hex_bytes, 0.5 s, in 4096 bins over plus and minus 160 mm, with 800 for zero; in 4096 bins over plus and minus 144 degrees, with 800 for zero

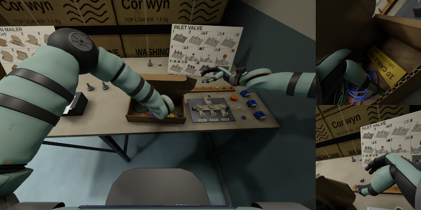R 218 358 434, -86 50 11, 13 0 99, 43, tips 13 12 104, 18 67 105, 3 67 105. L 30 519 346, -1 100 1, -4 1 -100, 80, tips 12 7 104, 18 -86 105, 4 -85 104. Base. Head 0 49. Camera 1413, 0 80 60, 100 0 0

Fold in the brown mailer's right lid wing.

7318DAB1A8008008007918008008008008008008008008008017F1812800800800026800800800800800800800800800800800800800800
